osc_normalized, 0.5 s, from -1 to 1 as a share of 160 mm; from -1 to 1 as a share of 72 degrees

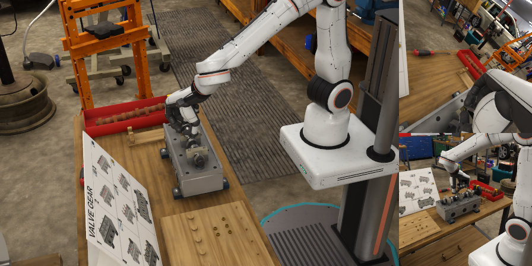R 559 -4 151, -1 0 -100, 47 -88 -1, 2, tips 24 49 155, 25 85 157, 9 62 103, -14 57 92, -30 55 84. Base. Camera 758 1172 958, -17 -81 -56, -97 24 -5

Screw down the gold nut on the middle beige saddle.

[0.014, -0.013, 0.004, 0.003, 0.006, 0.522, 0.96, 0.000, 0.000, 0.000, 0.000, 0.000, 0.000, 0.000, 0.000, 0.006, 0.000, 0.000, 0.000, 0.000, 0.000, 0.000, 0.000, 0.000, 0.000]
